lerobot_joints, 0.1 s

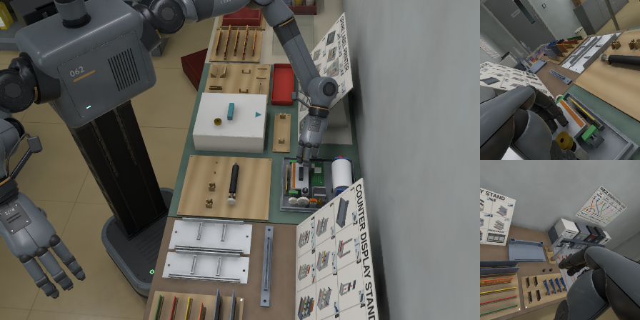R joints 34 71 0 122 69 -98 39, 537 -318 477, 0 0 -100, 100 0 0, 96, tips 17 -13 122, 29 106 123, 6 107 125, -18 107 121. L joints 41 90 -92 84 -1 41 56, 468 415 86, 7 -12 -99, -52 85 -14, 39, tips 16 -17 124, 26 -72 124, 6 -73 124, -13 -40 66. Torso joints 732. Base. Camera 1017 -273 1125, -50 39 -77, 65 76 -5
{"right_j1.pos": 34.1, "right_j2.pos": 71.4, "right_j3.pos": -0.2, "right_j4.pos": 122.1, "right_j5.pos": 68.9, "right_j6.pos": -97.9, "right_j7.pos": 39.4, "right_grip.pos": 100, "right_thumb_x.pos": 16.8, "right_thumb_y.pos": -12.7, "right_thumb_z.pos": 121.9, "right_index_x.pos": 29.1, "right_index_y.pos": 106.0, "right_index_z.pos": 123.5, "right_middle_x.pos": 5.6, "right_middle_y.pos": 107.0, "right_middle_z.pos": 124.6, "right_ring_x.pos": -18.0, "right_ring_y.pos": 106.8, "right_ring_z.pos": 121.1, "left_j1.pos": 40.6, "left_j2.pos": 89.7, "left_j3.pos": -92.5, "left_j4.pos": 83.7, "left_j5.pos": -1.1, "left_j6.pos": 40.5, "left_j7.pos": 56.3, "left_grip.pos": 41, "left_thumb_x.pos": 16.2, "left_thumb_y.pos": -16.9, "left_thumb_z.pos": 123.8, "left_index_x.pos": 25.8, "left_index_y.pos": -72.3, "left_index_z.pos": 124.3, "left_middle_x.pos": 5.6, "left_middle_y.pos": -72.6, "left_middle_z.pos": 124.4, "left_ring_x.pos": -13.1, "left_ring_y.pos": -40.4, "left_ring_z.pos": 66.4, "t1.pos": 732.3, "forward.pos": 0.0, "left.pos": 0.0, "turn_left.pos": 0.0}

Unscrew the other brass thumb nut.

{"right_j1.pos": 34.3, "right_j2.pos": 71.4, "right_j3.pos": -0.3, "right_j4.pos": 122.2, "right_j5.pos": 68.9, "right_j6.pos": -98.0, "right_j7.pos": 39.6, "right_grip.pos": 100, "right_thumb_x.pos": 16.8, "right_thumb_y.pos": -12.7, "right_thumb_z.pos": 121.9, "right_index_x.pos": 29.1, "right_index_y.pos": 105.9, "right_index_z.pos": 123.5, "right_middle_x.pos": 5.6, "right_middle_y.pos": 107.0, "right_middle_z.pos": 124.6, "right_ring_x.pos": -18.0, "right_ring_y.pos": 106.8, "right_ring_z.pos": 121.1, "left_j1.pos": 50.1, "left_j2.pos": 90.6, "left_j3.pos": -99.5, "left_j4.pos": 84.9, "left_j5.pos": -18.1, "left_j6.pos": 35.5, "left_j7.pos": 73.0, "left_grip.pos": 37, "left_thumb_x.pos": 17.5, "left_thumb_y.pos": -19.6, "left_thumb_z.pos": 123.9, "left_index_x.pos": 26.1, "left_index_y.pos": -72.5, "left_index_z.pos": 124.8, "left_middle_x.pos": 5.6, "left_middle_y.pos": -72.8, "left_middle_z.pos": 124.4, "left_ring_x.pos": -13.2, "left_ring_y.pos": -40.4, "left_ring_z.pos": 66.5, "t1.pos": 732.2, "forward.pos": 0.0, "left.pos": 0.0, "turn_left.pos": 0.0}
